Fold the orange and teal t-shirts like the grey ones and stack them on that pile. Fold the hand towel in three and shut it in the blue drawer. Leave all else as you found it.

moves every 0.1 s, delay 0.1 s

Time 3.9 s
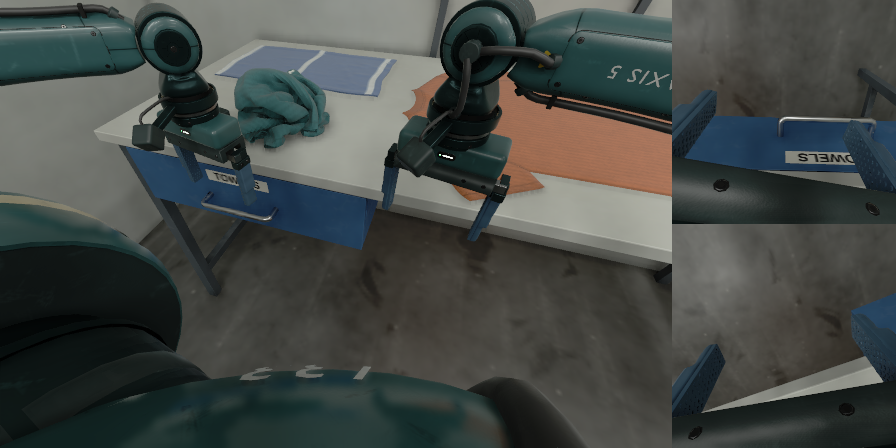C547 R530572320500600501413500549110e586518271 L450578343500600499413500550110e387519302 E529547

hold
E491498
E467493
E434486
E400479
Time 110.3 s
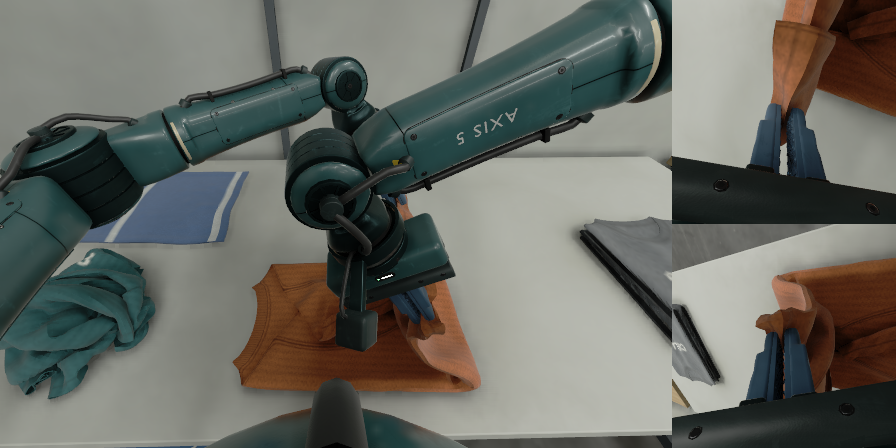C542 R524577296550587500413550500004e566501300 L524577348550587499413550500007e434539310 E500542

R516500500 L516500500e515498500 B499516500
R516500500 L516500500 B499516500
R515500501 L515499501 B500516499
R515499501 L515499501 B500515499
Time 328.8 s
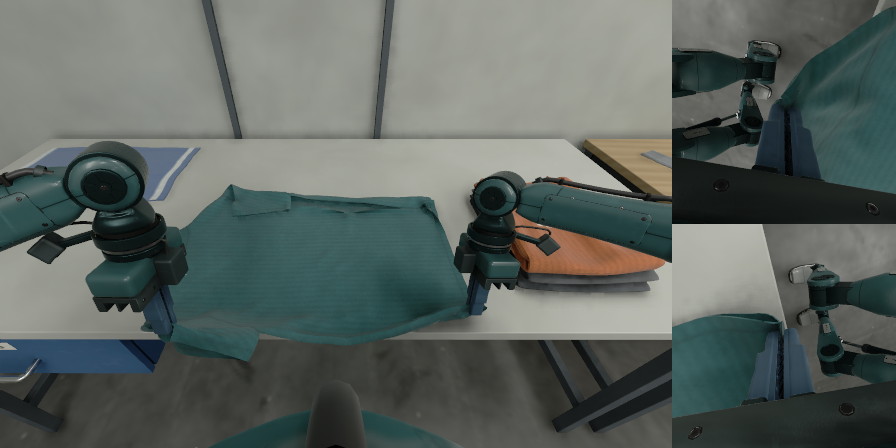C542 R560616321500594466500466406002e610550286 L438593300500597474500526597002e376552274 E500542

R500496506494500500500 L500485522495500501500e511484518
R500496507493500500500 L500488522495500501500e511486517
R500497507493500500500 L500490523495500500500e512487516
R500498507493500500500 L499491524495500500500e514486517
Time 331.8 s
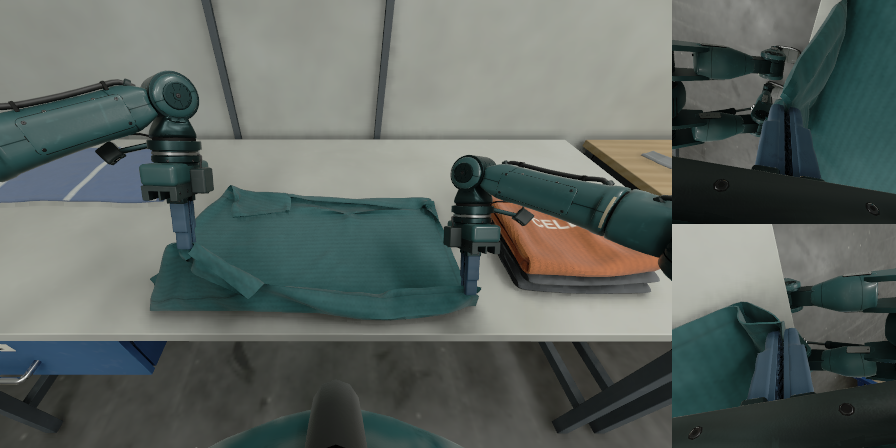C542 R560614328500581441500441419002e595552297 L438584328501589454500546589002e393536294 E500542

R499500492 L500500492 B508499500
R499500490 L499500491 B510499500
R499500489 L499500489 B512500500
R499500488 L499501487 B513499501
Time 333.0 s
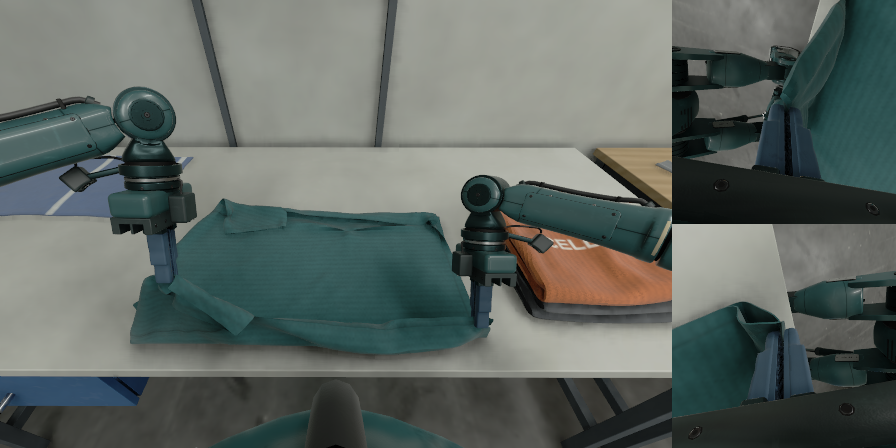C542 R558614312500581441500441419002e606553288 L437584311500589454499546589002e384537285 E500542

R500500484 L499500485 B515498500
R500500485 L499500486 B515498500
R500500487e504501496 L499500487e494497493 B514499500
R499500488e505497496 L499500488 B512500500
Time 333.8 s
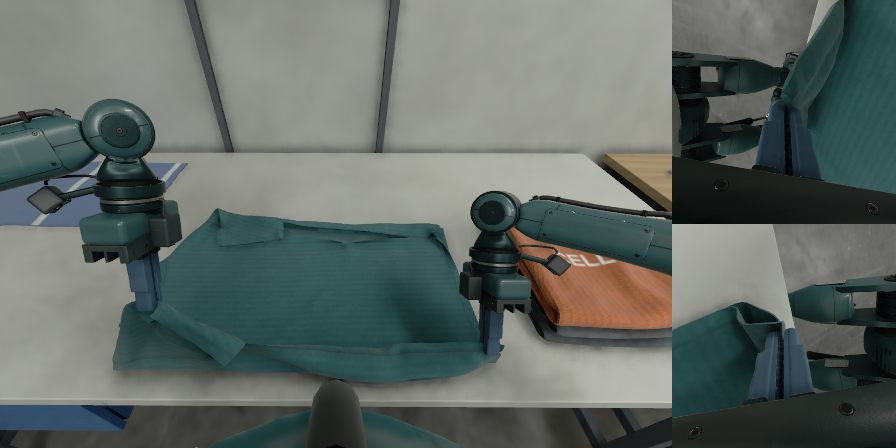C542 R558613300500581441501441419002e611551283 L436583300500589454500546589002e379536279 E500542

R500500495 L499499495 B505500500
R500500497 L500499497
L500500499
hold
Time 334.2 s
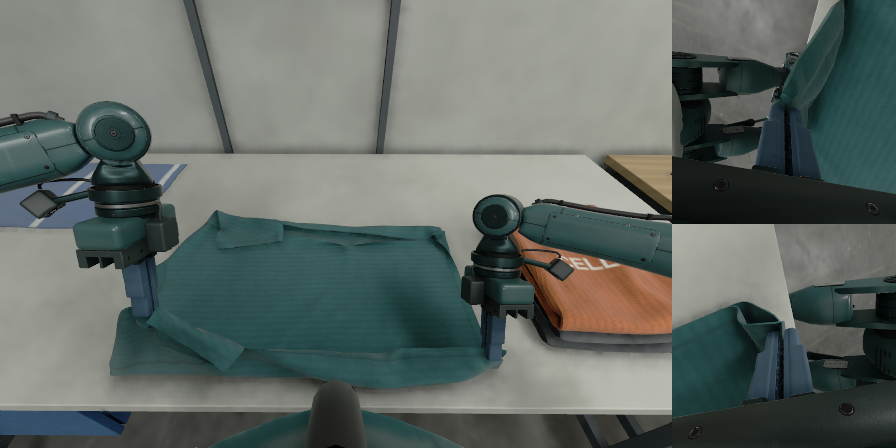C542 R558613299500581441500441419002e612552283 L436583299500589454500546589002e378536278 E500542

hold
hold
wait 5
L500500502
R500501503499500500500 L500504510499500500500
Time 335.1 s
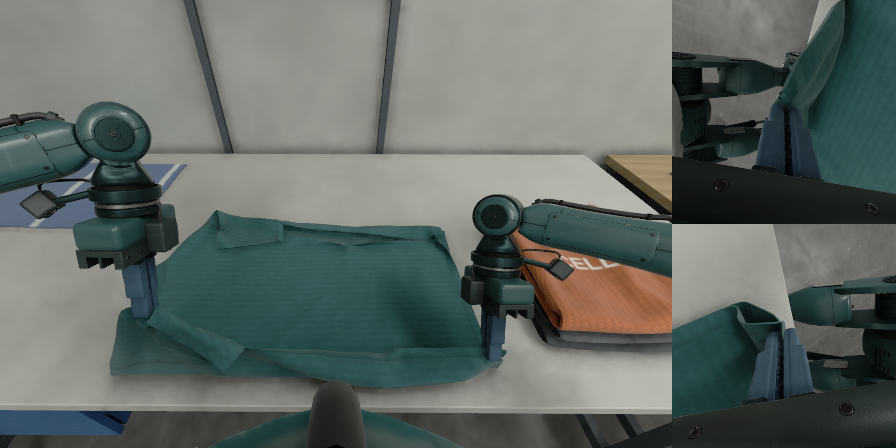C542 R558613299500581441500441419002e612552283 L436583299500589454500546589002e378536278 E500542

R500501506 L501507519
R500502507498501500500 L501509524498500500500
R501502507 L501509524
R501502506499500500500 L501511522499500500500
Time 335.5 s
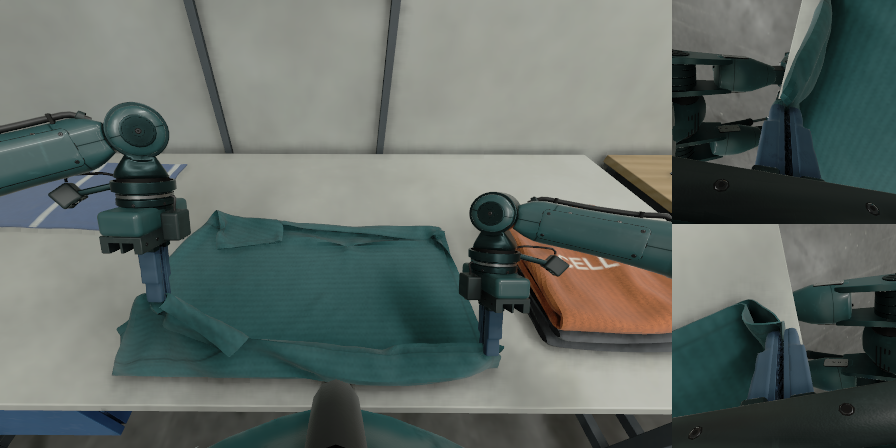C542 R558614301500580440500440420002e611552284 L436586307500588452500548588002e381537282 E500542

R500502506499500500500e498500502 L501512521499500500500e512498512
R500502507 L500513520498500500500e512495512
R500502507498500500500 L500512520e513499513
R500503506 L500514519499500500500e512504510
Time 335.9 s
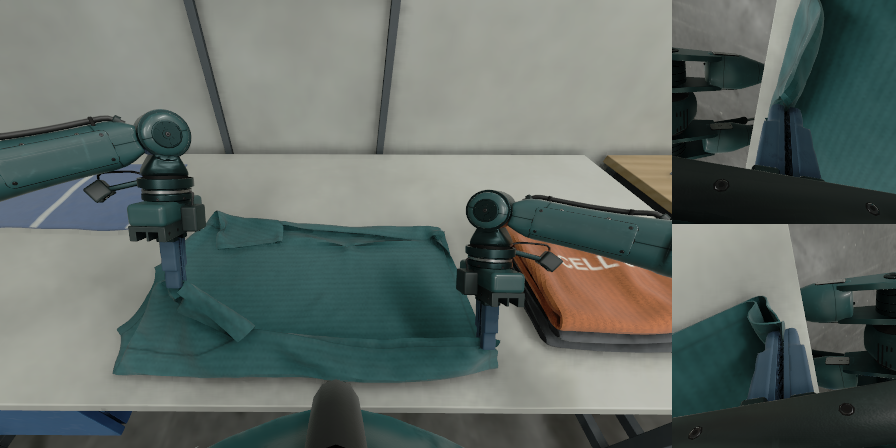C542 R558615304500579439500439421002e609553286 L437592316500587450500550587002e386538288 E500542

R500504506 L500515518499500500500e513505511
R500504506499500500500 L500515517498500501500
R500504506498500500500 L500514517
R500504505 L500516516498500500500
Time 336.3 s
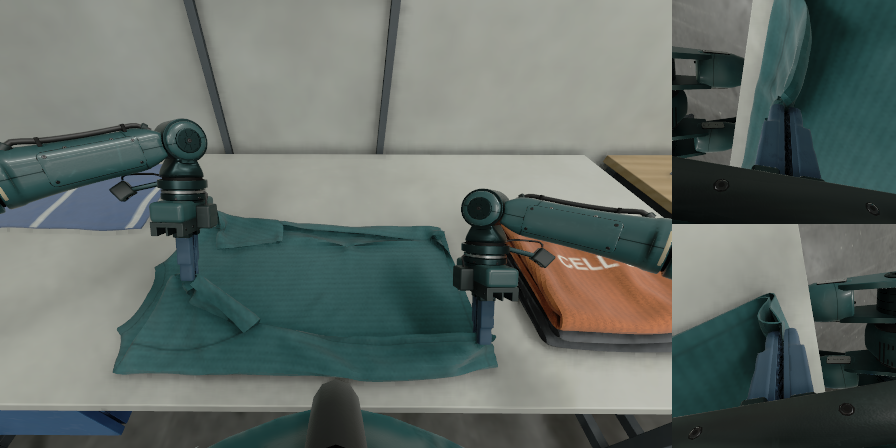C542 R558616307500577437500437423002e607554288 L436598324500585448500552585002e392540293 E500542

R500504505499500500500 L500517515
R500505504498500500500 L501517514499500500500
R500505504 L501516515499500500500
R500505503499500500500 L500516513498500500500
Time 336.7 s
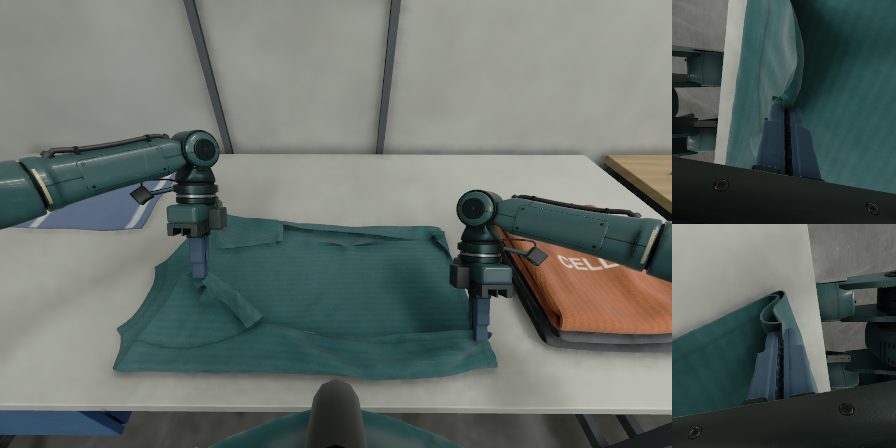C542 R558618309500576435500435424002e605555289 L437605330500584446500554584002e398543297 E500542

R500505503499500500500 L500516512
R500505503 L500516511499500500500
R500504502499500500500 L501515510499500500500
R500504502499500500500 L501516509499500500500
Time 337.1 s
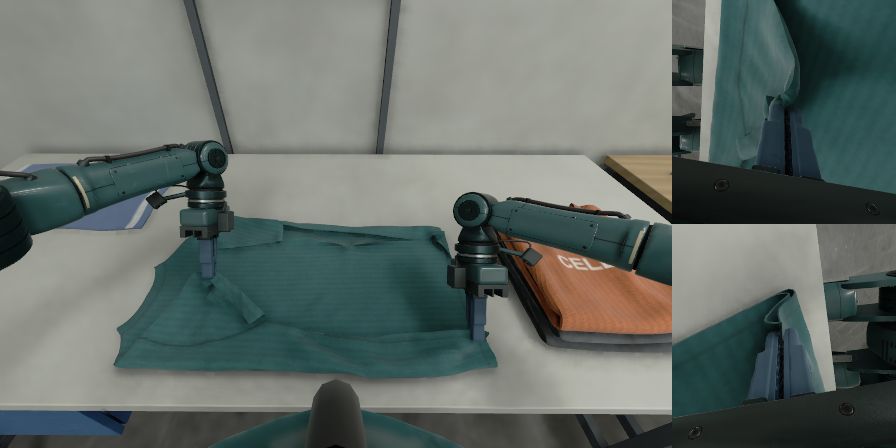C542 R558620310500575434500434425002e603556291 L436612336500583444500556583002e405548301 E500542

R500504501498500500500 L500516508499500500500
R500505501 L500516508
R500505501 L500515507499500500500
L500509504
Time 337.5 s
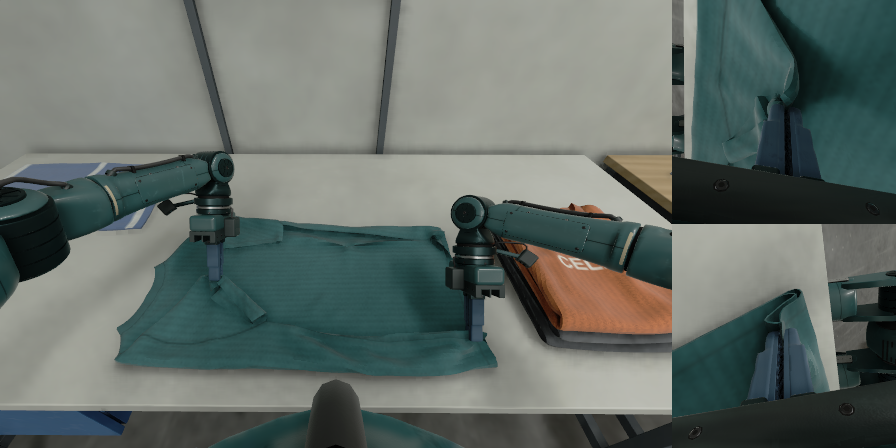C542 R558622310500574432500432426002e602557291 L437619339501582443500557582002e411552303 E500542

hold
L500500501
hold
hold
hold
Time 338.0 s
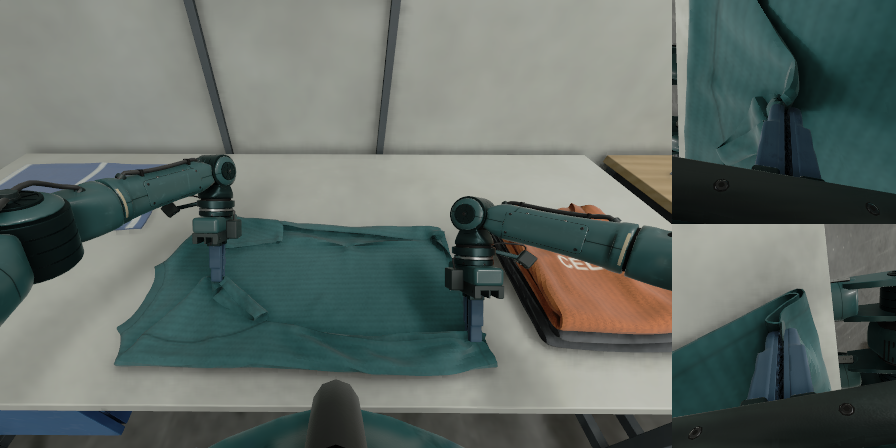C542 R558623311500574433500433426002e602558291 L437621340500582442500558582002e414553304 E500542

R500501503501500500500 L500502503
R500502506502500500500 L500503506
R499503507503500500500 L500504507
R500503507 L500504507
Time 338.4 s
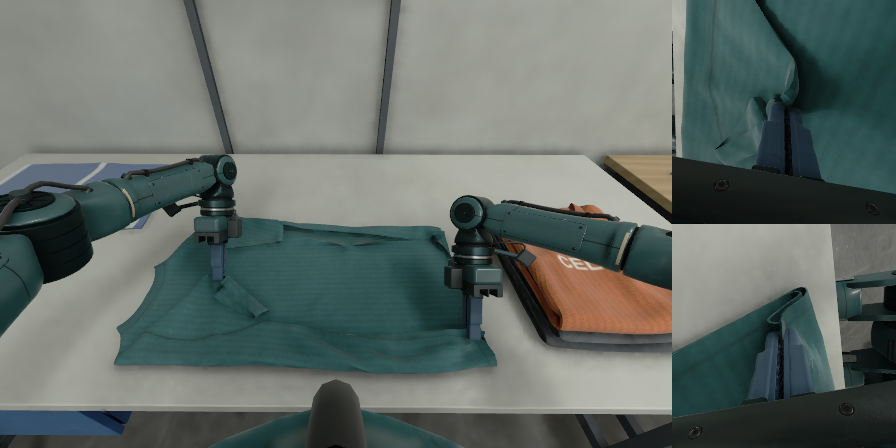C542 R558623312500575434500434425002e601558292 L437622341501582442500558582002e416554304 E500542

R500502504502500500500 L500503504
hold
hold
hold
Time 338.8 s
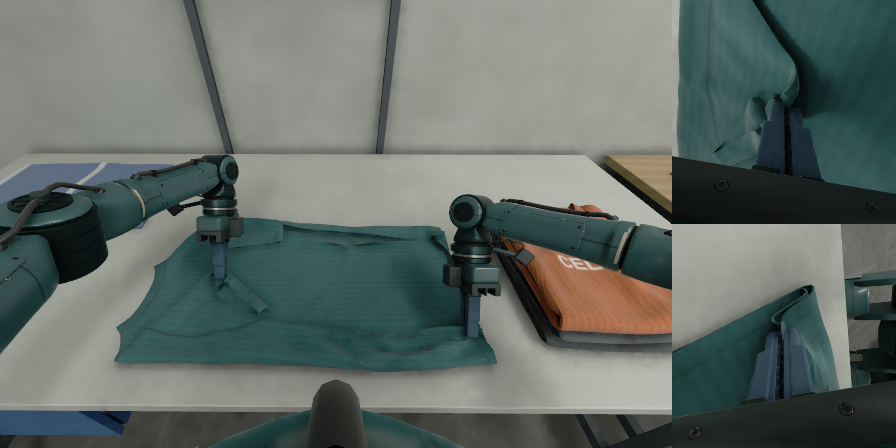C542 R558624314500577436500436423002e601558292 L437623343500582443500557582002e420555305 E500542

hold
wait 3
R500498501504500500510 L500500502504500500510
R500497502509500500513 L500499503509501500514
R500497502512500500500 L500497502510501500500e476488494
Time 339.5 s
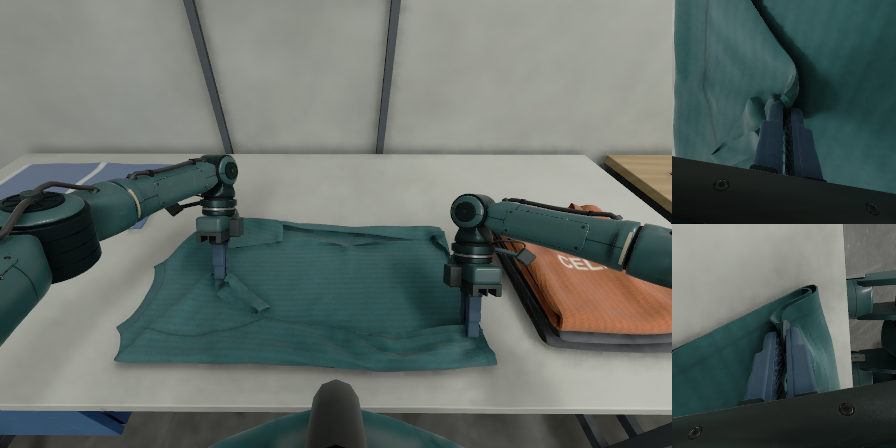C542 R558623314500579439500439421010e602557291 L436623343500584446500554584009e418555305 E500542

R500497502512500500509 L500497502510500500511
R500496503511500500500 L500498503510500500500
R500497503512500500500 L500498504511500499500
R500500504514500500500 L500501505512500499500
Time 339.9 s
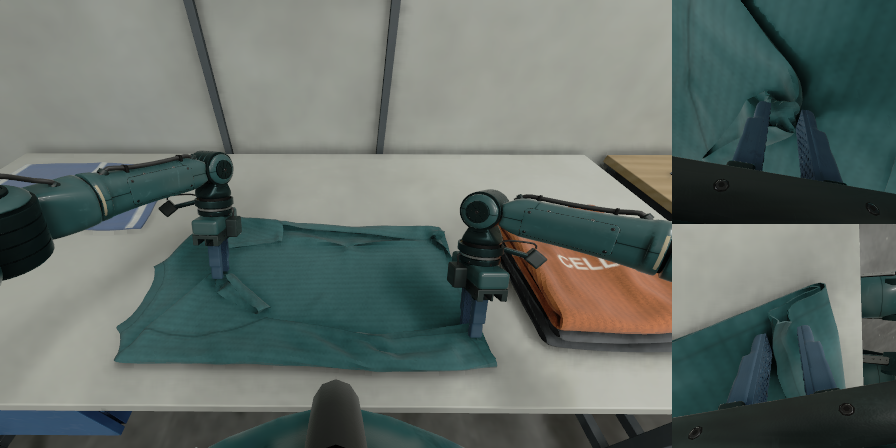C542 R558622315500589454500454411024e607554288 L437621344500591459500541591024e409550302 E500542

R500503505516500500503 L501503506514500500503
R500504506517500500500 L501504507515500500500
R500504506517500500500e512494488 L501503507515500499500
R500503506517500500500 L501503507515500499500
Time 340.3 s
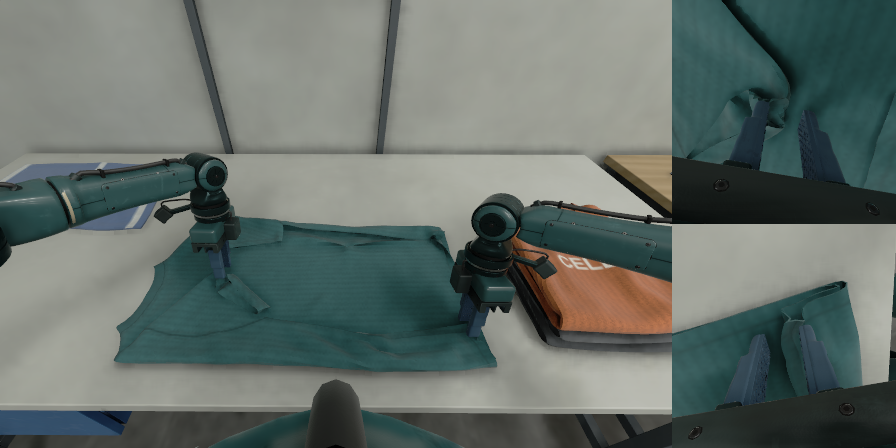C542 R558623317500597477500477403027e612553283 L437622347500598479500521598027e400548298 E500542

R500502507516500500500 L501503507514500500500e487495492
R500502510510500500500 L501502510509500500500e497496499
R500502514505500500500 L502501514504500500500
R500502518503500501500 L502502517502500500500
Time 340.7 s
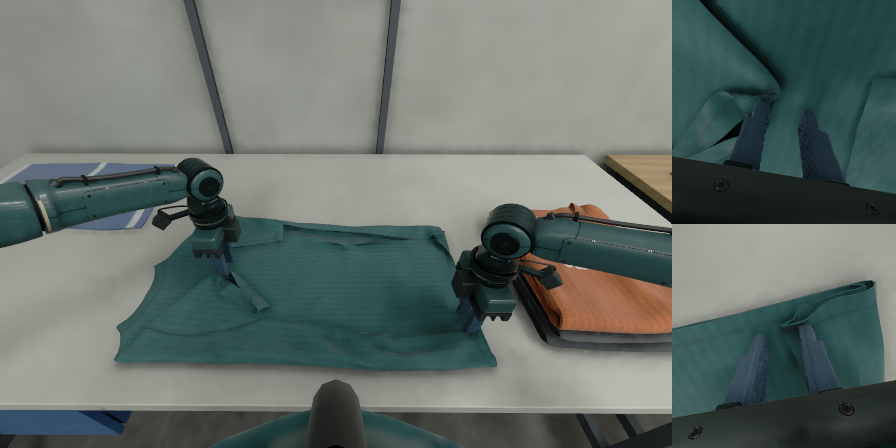C542 R558624321500600495500495400027e616551279 L437623351500600496500504600027e396547296 E500542

R500501518502500500500 L502501517502500500500
R500501517502500500500 L501501516503500500500
R500499517502500500503 L499499515503501500503
R504488515 L487489509
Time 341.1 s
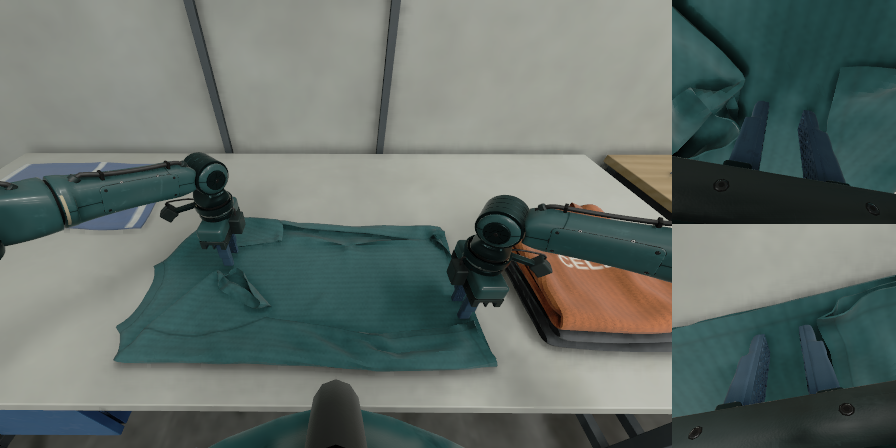C542 R558624329500600499500499400027e614552281 L438624358500600499500501600029e400548298 E500542

R508474515501500500500 L474477502500500500500
R510468514 L467472498
R510468514500500500504 L466472497500500500504
R510469515e500485502 L466472497e480485486
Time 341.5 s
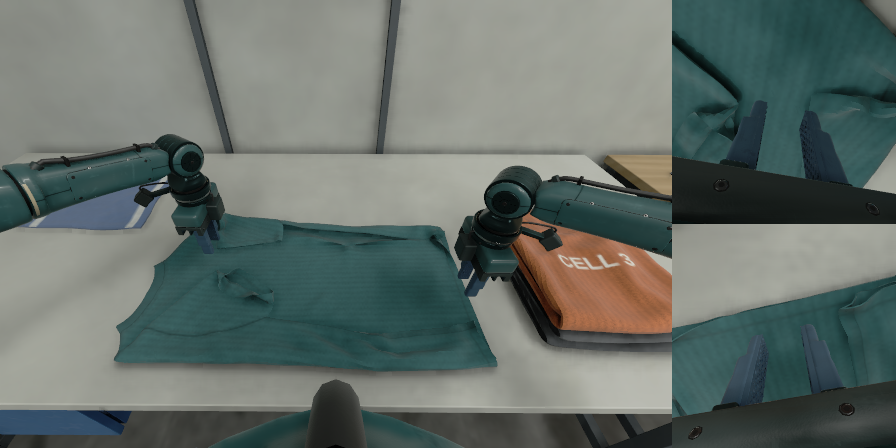C542 R561614335500600500500500400033e614549282 L427614359500600500500500600034e395544295 E500542

R510469515 L466471498e483483487
R510468514 L466472498499499500500
R509471513 L468474498
R506482509 L481484498
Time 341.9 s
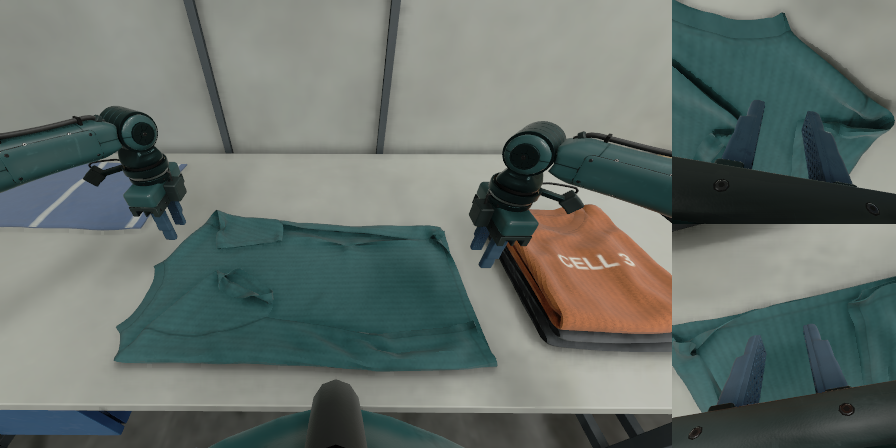C542 R566600341499600500500500400034e613543283 L412602358500600500500500600034e388538289 E500542

R502494503
L500500500
hold
hold
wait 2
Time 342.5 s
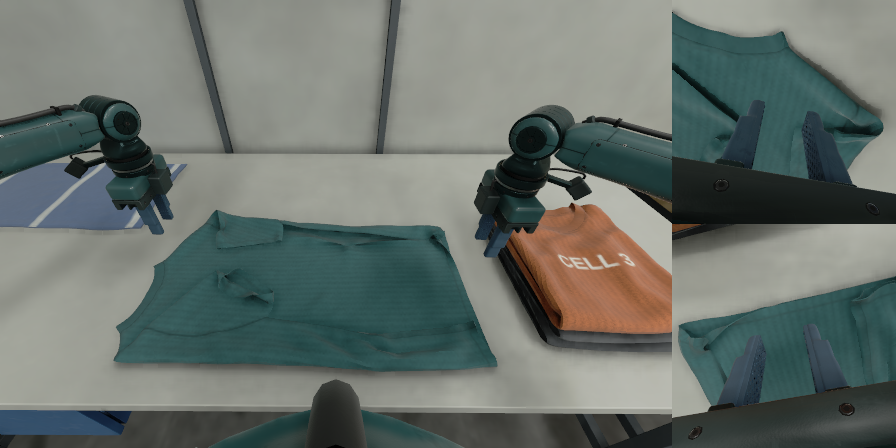C542 R567597343500600500500500400034e613541284 L409599358500600500500500600034e386537288 E500542

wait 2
L507504493500492500503
L514507485501484500505
L517509481501481500500
L518509481501481500507
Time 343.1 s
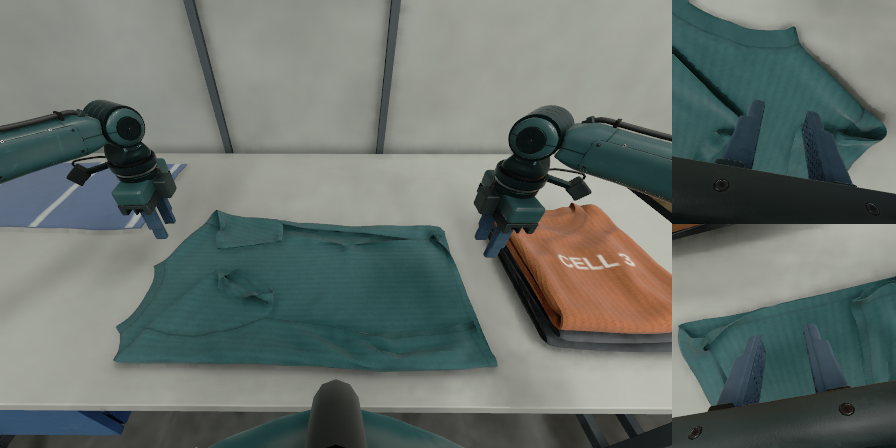C542 R567597343500600500500500400034e613541284 L412601355500600500488500599034e384537286 E500542

L518509481500481499500
L518509481500481499509
L517509481500481500500
L517509481500481500500e497499497
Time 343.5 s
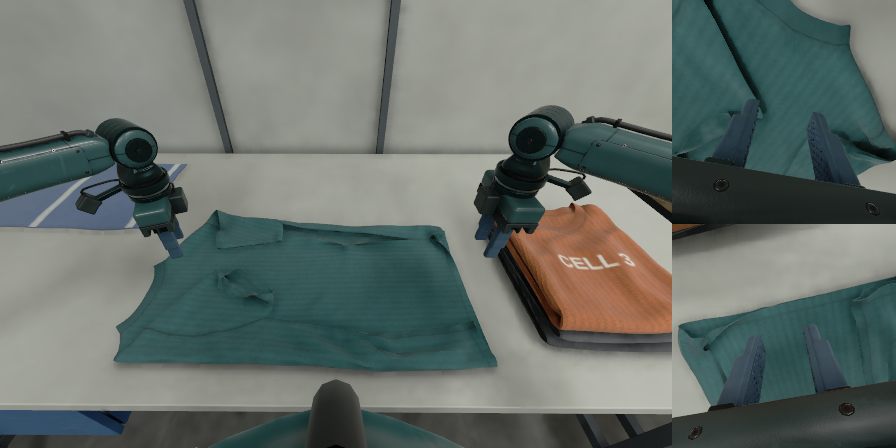C542 R567597343500600500500500400034e613542284 L420605346500600500461500592043e382539284 E500542

L517509481501481499500
L517509481501481499504
L517509481500481500500
L518508482500481500500
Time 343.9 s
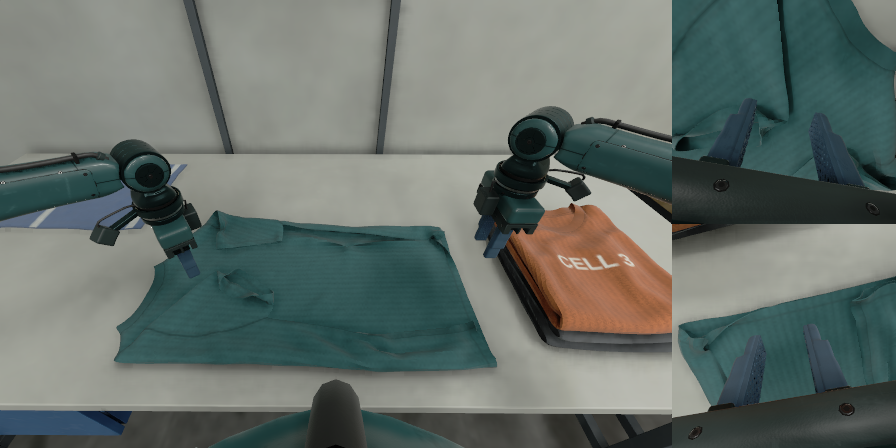C542 R567597343500600500500500400034e613542284 L427609338500600501436500577047e381540282 E500542

L518509482500481499500
L518509481500481499503
L517509481500481499500
L517509483501482500500
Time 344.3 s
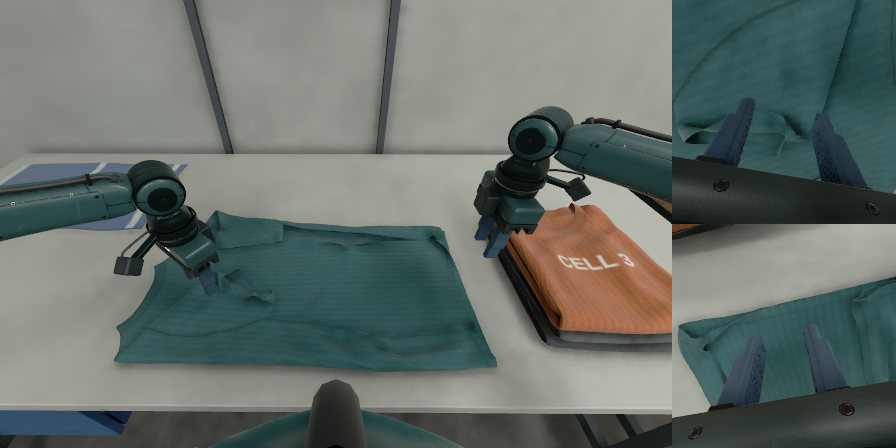C542 R567597343500600500500500400034e613542284 L435612330500600500417500556050e381542282 E500542

L512514491500489500500e504502505
L506520501500496500500
L504522506
L504521506
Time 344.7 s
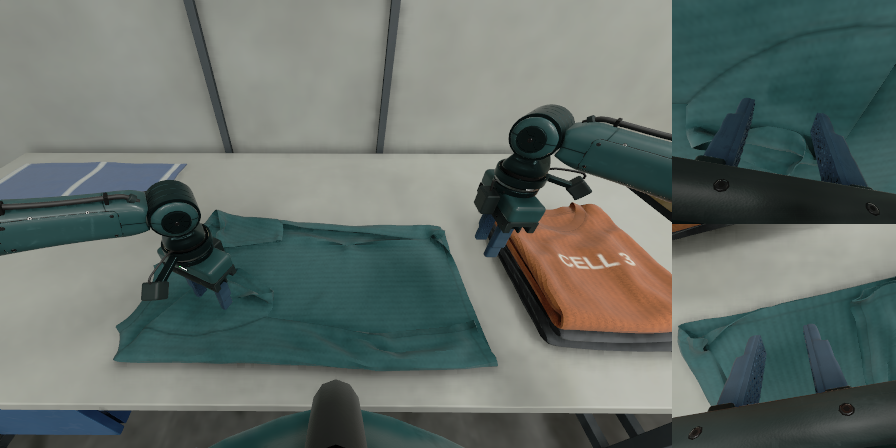C542 R567597343500600500500499400034e613541284 L440618326500600500409500541050e383543284 E500542

R500500499 L505513509
L505505512
L506500514
L506500513
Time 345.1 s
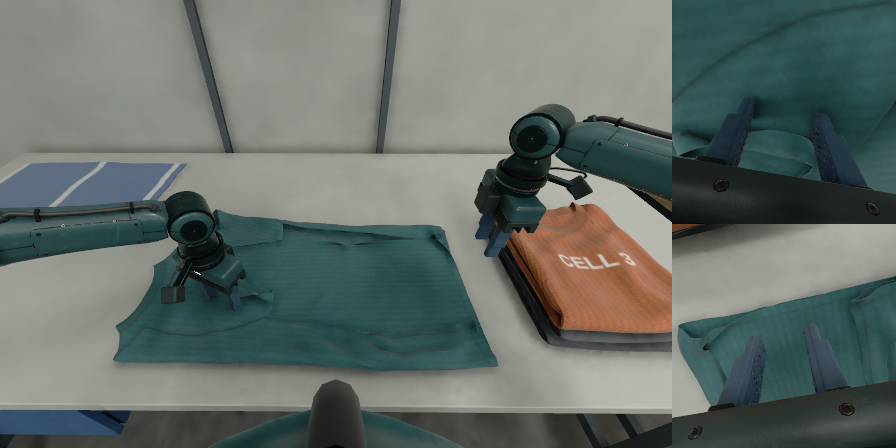C542 R567596342500600500500500400034e613541284 L442624330500600500409500541050e386546287 E500542

L507500513
L506500513
L506500513
L506500513
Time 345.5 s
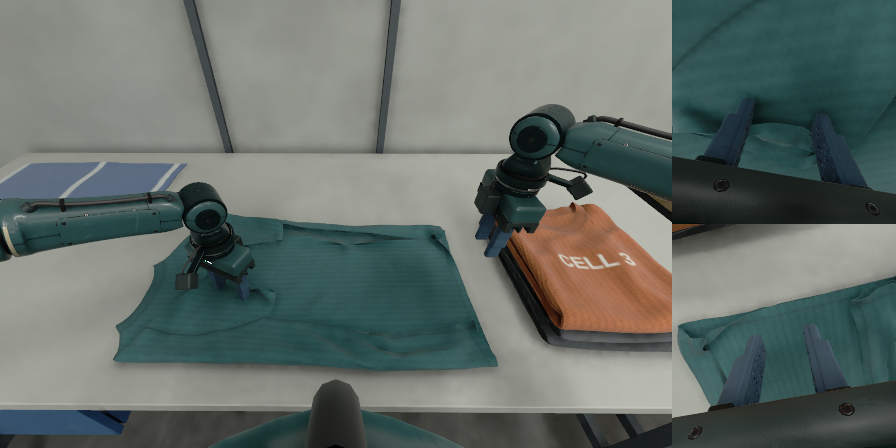C542 R567597342500600500500500400034e613541284 L445624336500600500409500541050e390547291 E500542

L507500513
L506500513
L506500514
L506500514
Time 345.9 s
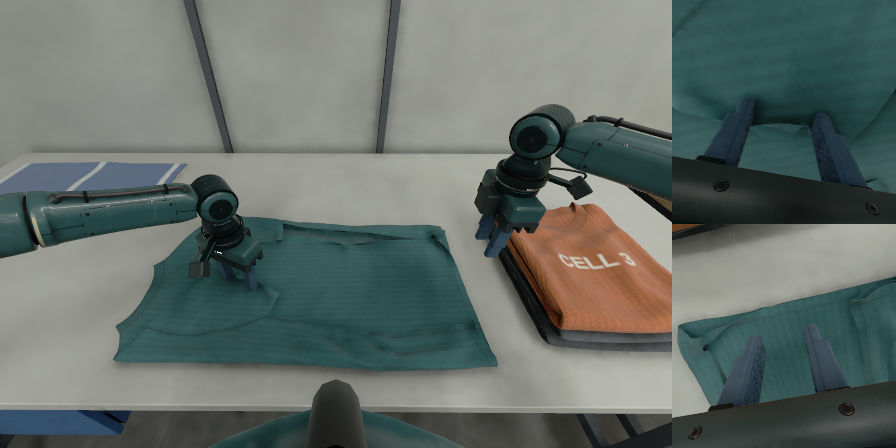C542 R567597342500600500500500400034e613541284 L447624341500600500409500541050e394547294 E500542

L506500513
L506500513
L506500513
L506497514e512498507
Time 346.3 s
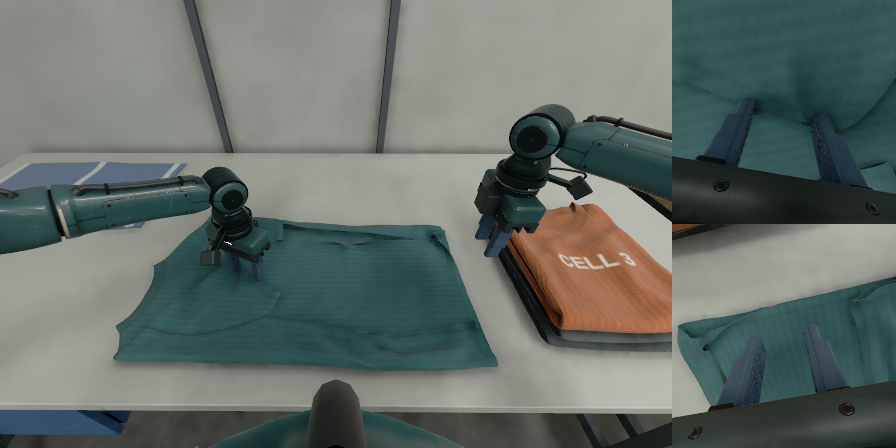C542 R567597342500600500500500400034e613541284 L450624347500600500409500541050e399548298 E500542

L502483519e511491507
L497470522e508486506
L497476515e504488504
Le502496502
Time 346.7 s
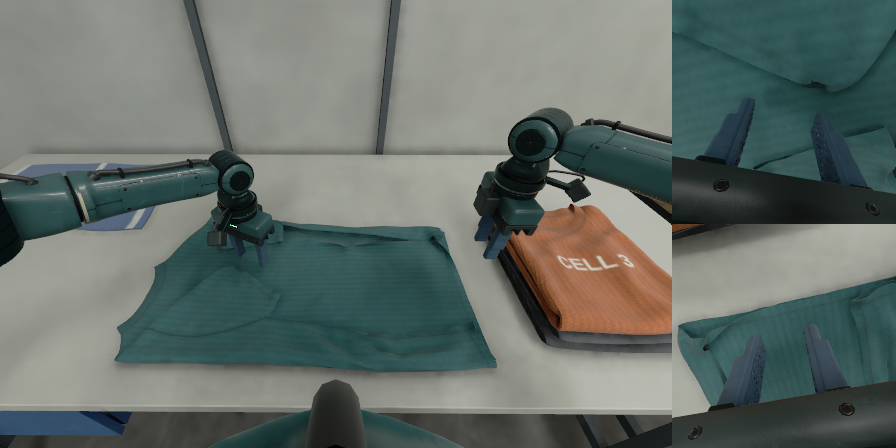C542 R567598342500600500500500400034e613542284 L451619355500600500409500541050e404546300 E500542

hold
hold
R500501500
L500500500
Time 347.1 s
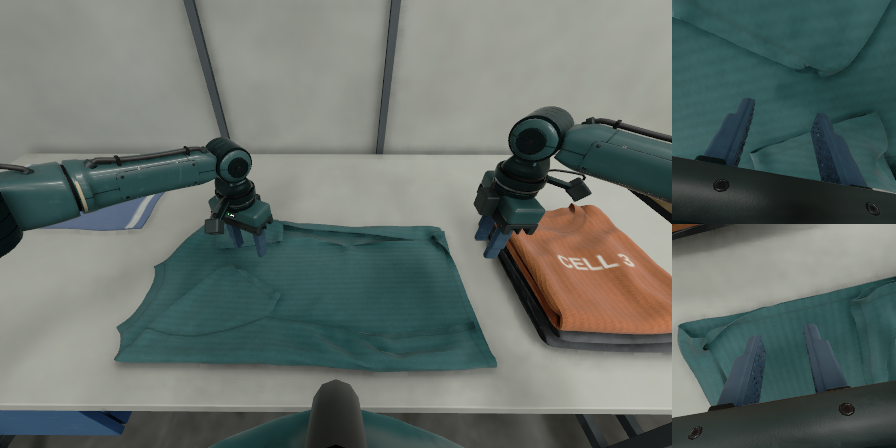C542 R567597342500600500500500400034e613542284 L450616357500600500409500541050e404545301 E500542

L496498501500503500497
L490495502499510500500
L486492503499515500496
L485492504500517500500
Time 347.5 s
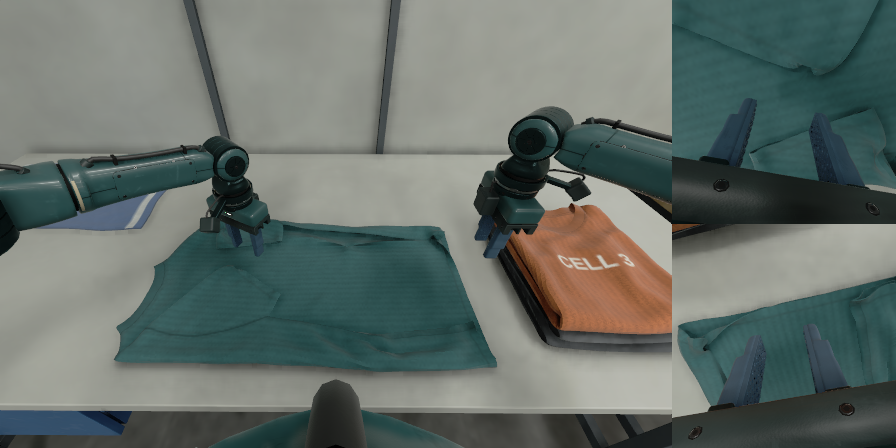C542 R567597342500600500500500400034e613542284 L448615357500600500412500547047e403544300 E500542

L485492504500517500500
L485492504499516501500
L485491503499516501494
L486492503500517500500
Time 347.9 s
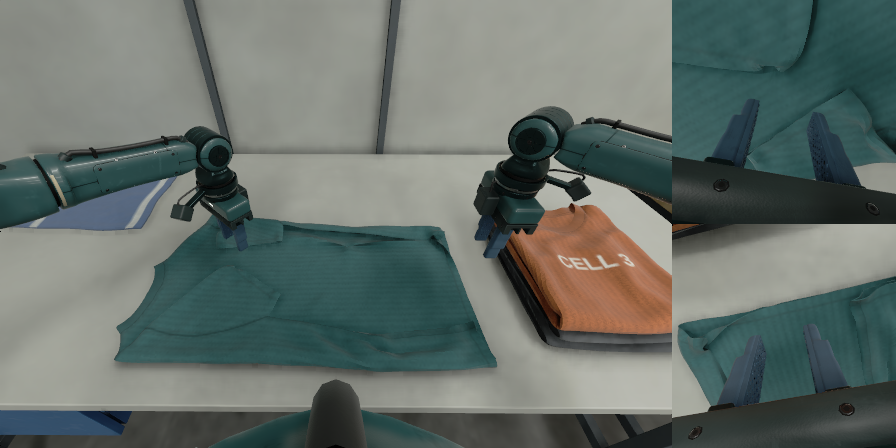C542 R567597342500600500500500400034e613542284 L442611359500600500426500567043e400543299 E500542

L485492503500517500497
L484492504499516500500
L488494503499513500500
L495497501
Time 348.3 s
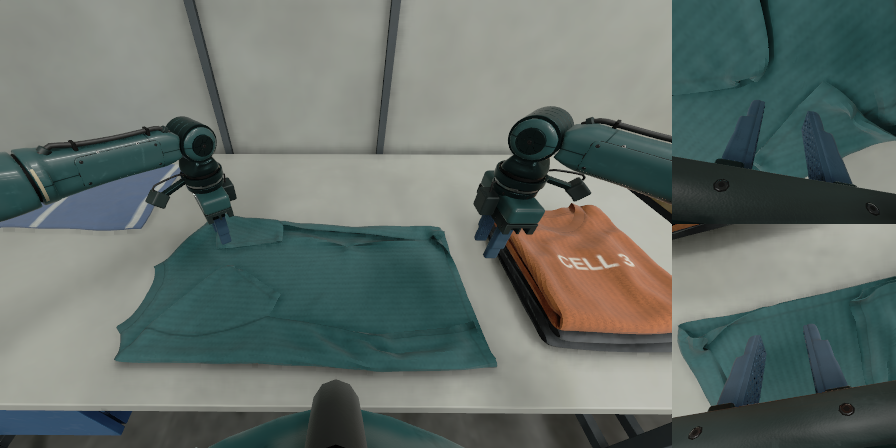C542 R567597342500600500500500400034e613542284 L435608360500600500445500584034e398542297 E500542

L499499500
hold
hold
B504500500
B516498499
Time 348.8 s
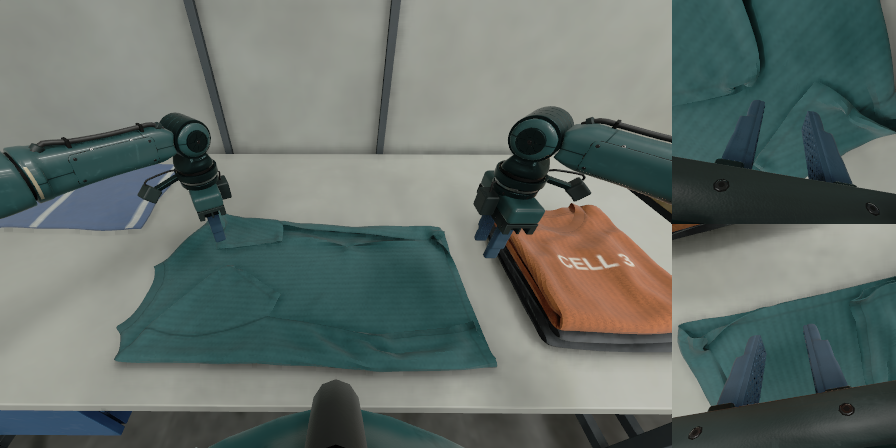C542 R567597342500600500500500400034e613542284 L434607360500600500450500587034e397542297 E500542

B531497498
R501502503500500500500 B540496498
R500502502 B538496498
B525497499
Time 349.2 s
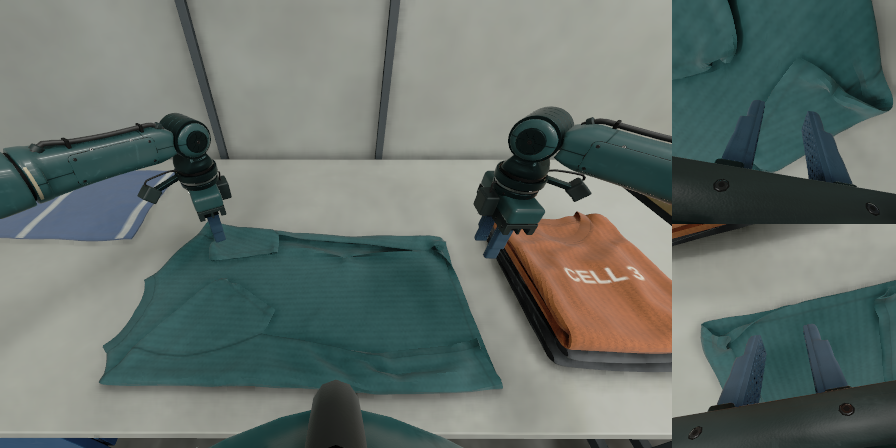C542 R567597342500600500500500400034e613542283 L434607360500600500450500586034e397542297 E500542

hold
hold
L500499499501500500500
hold
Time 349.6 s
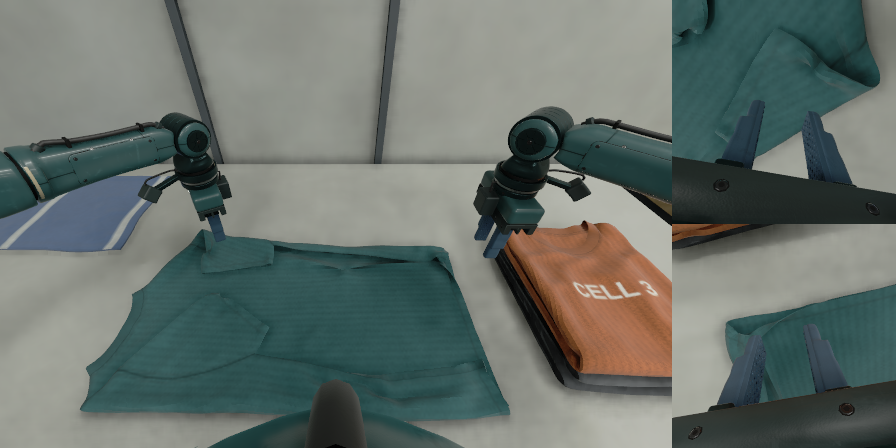C542 R567597342500600500500500400034e613542284 L434607360500600500450501586034e397542297 E500542

L500501501
hold
hold
hold
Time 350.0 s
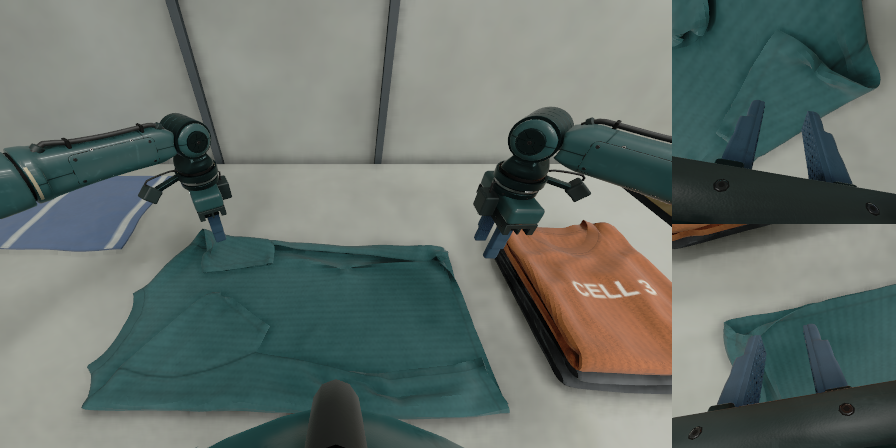C542 R566597342500600500500500400034e613542284 L434607360500600500450500586034e397542297 E500542

R494506508500500500503 L498503497500507500500
R488512516500500500504 L495505494500514500500
R485515520 L494506493499517500500
R485514521 L494506493499518500500
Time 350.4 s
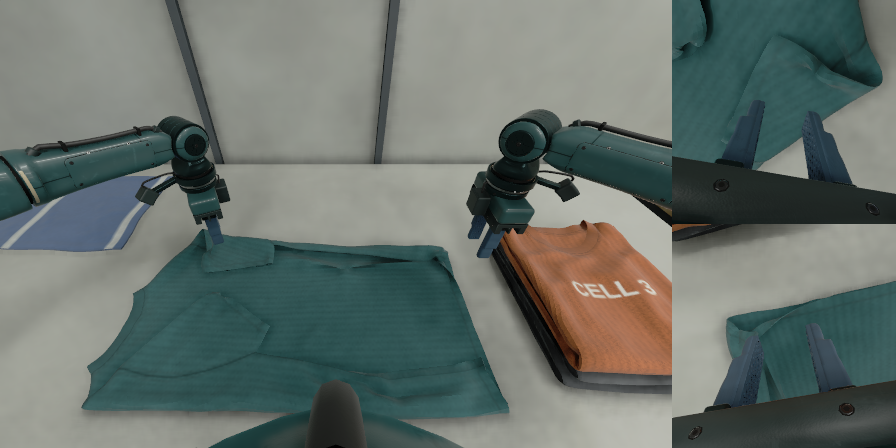C542 R564600346500600500500500400038e610543287 L433608359500600500459500591034e395542296 E500542

R486514520 L494506492499518500500
R485514519 L494506492500517500500
R485515520501500500503 L495506492500517500500
R487514518 L495505493500516500500
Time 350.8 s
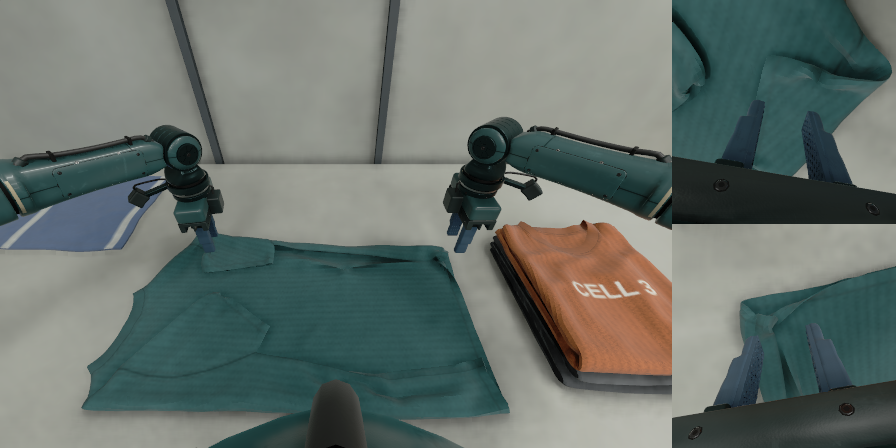C542 R558606354500600500500500400038e602546294 L431611356500600500484500599034e392543293 E500542

R492508511 L497503496499510500500
R497502504
L500500500500501501500
hold
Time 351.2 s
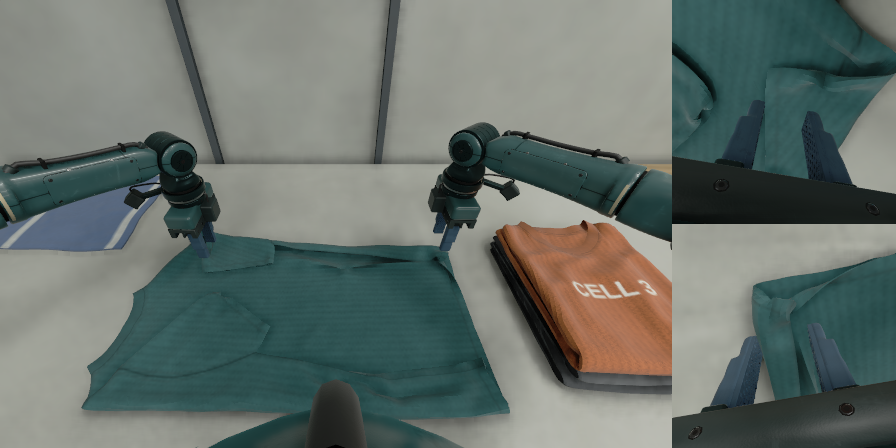C542 R554610359500600500500500400041e596548298 L429612354500600500499500600034e391544292 E500542

L500500500500500500500
R501503500 L500503500500500499497
R504518500 L497521502
R507533499 L494538504e505514502
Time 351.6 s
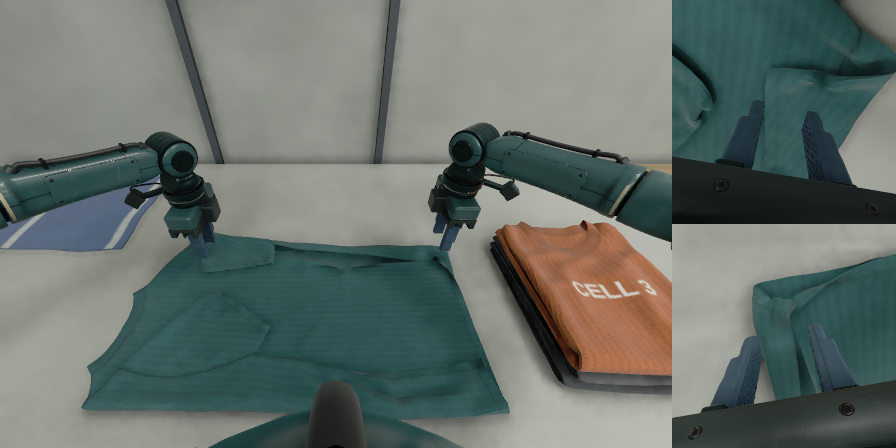C542 R554610359500600501500501400041e596548297 L429613354500600500500500600034e391544292 E500542

R505531499 L496533504e506512503
R502520500 L499517502e503506501
R500513500 L500509500
R499511500 L499508500
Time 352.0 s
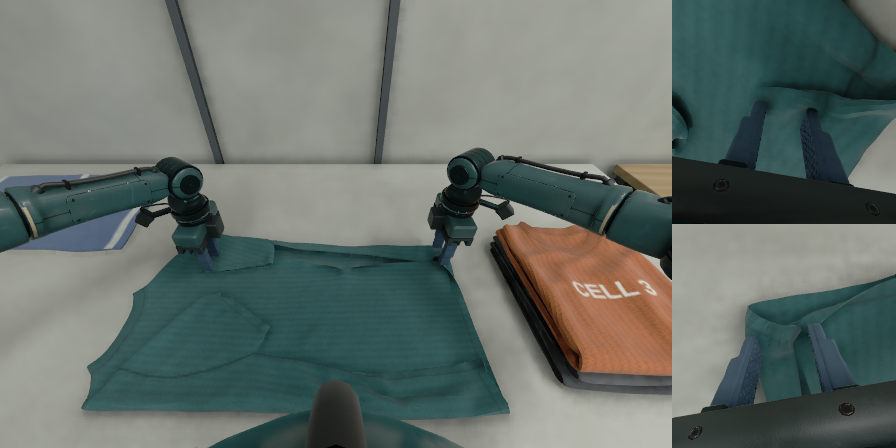C542 R556622359500600500500500400041e596553297 L428625355500600500500500600031e393549293 E500542

R500507500 L500505500
L500502500
hold
hold
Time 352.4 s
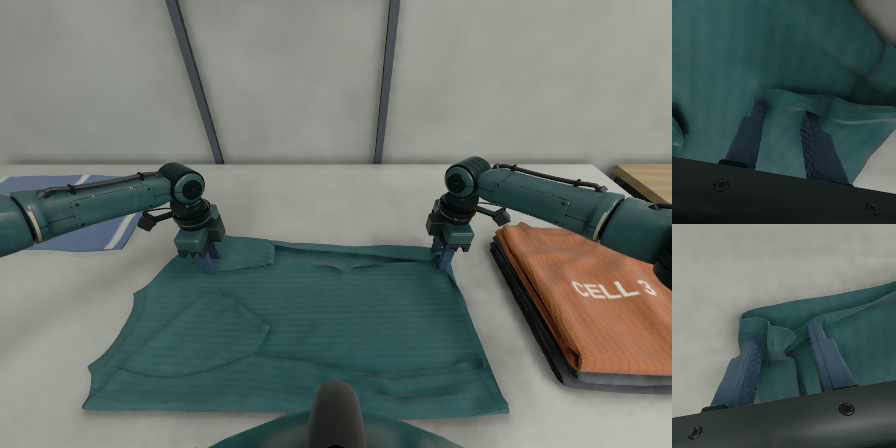C542 R556625359500600501500501400041e595555297 L427627355500600500500500600031e393550293 E500542

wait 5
R500500501499500500494 L500501500500500500496
hold
R499500500
hold
